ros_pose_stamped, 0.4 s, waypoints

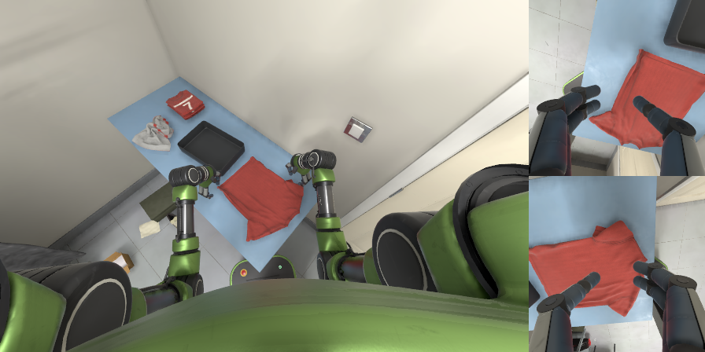R 483 -211 1032, 1 0 -100, -79 -62 0, 45, tips 0 -32 145, 12 31 146, -12 30 146. L 481 170 1031, 0 0 -100, 80 -60 0, 45, tips 0 32 146, 12 -31 147, -12 -30 146. Base. Head -8 62. Camera 96 -5 1823, 46 -7 -88, -14 -99 0
right_pose: {position: {x: 0.4828, y: -0.2112, z: 1.0317}, orientation: {x: 0.899, y: -0.438, z: 0.003, w: 0.000}}
right_gripper: {position: 0.0455}
right_thumb: {thumb_x: 0.0000, thumb_y: -0.0321, thumb_z: 0.1454}
right_index: {index_x: 0.0115, index_y: 0.0307, index_z: 0.1465}
right_middle: {middle_x: -0.0115, middle_y: 0.0303, middle_z: 0.1464}
left_pose: {position: {x: 0.4813, y: 0.1696, z: 1.0309}, orientation: {x: 0.894, y: 0.447, z: -0.003, w: 0.000}}
left_gripper: {position: 0.0450}
left_thumb: {thumb_x: 0.0000, thumb_y: 0.0315, thumb_z: 0.1457}
left_index: {index_x: 0.0115, index_y: -0.0308, index_z: 0.1465}
left_middle: {middle_x: -0.0115, middle_y: -0.0304, middle_z: 0.1464}
base: {forward: 0.0000, left: 0.0000, turn_left: 0.000}
head: {pan: -0.141, tilt: 1.083}

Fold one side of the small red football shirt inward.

right_pose: {position: {x: 0.4829, y: -0.2121, z: 1.0314}, orientation: {x: 0.899, y: -0.438, z: 0.003, w: 0.000}}
right_gripper: {position: 0.0454}
right_thumb: {thumb_x: 0.0000, thumb_y: -0.0322, thumb_z: 0.1453}
right_index: {index_x: 0.0115, index_y: 0.0307, index_z: 0.1466}
right_middle: {middle_x: -0.0115, middle_y: 0.0300, middle_z: 0.1463}
left_pose: {position: {x: 0.4813, y: 0.1687, z: 1.0310}, orientation: {x: 0.894, y: 0.447, z: -0.002, w: -0.001}}
left_gripper: {position: 0.0452}
left_index: {index_x: 0.0115, index_y: -0.0314, index_z: 0.1466}
left_middle: {middle_x: -0.0115, middle_y: -0.0303, middle_z: 0.1464}
base: {forward: 0.0015, left: 0.0415, turn_left: -0.086}
